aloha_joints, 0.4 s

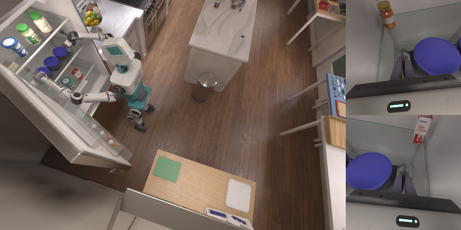R joints 109 12 -78 57 -115 81 -136, 720 -97 522, 72 0 -69, 0 -100 0, 9. L joints 126 39 -114 56 102 -60 15, 728 366 522, 72 -1 -69, -2 -100 0, 9. Torso joints 378. Base. Camera -554 769 1704, 4 -38 -92, -96 -28 8
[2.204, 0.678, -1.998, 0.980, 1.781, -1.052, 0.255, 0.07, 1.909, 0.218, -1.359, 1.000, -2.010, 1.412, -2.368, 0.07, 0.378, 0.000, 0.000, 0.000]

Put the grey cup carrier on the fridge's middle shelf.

[2.210, 0.687, -1.994, 0.994, 1.775, -1.057, 0.261, 0.21, 1.913, 0.223, -1.360, 1.014, -2.008, 1.420, -2.360, 0.21, 0.378, 0.000, 0.000, 0.000]
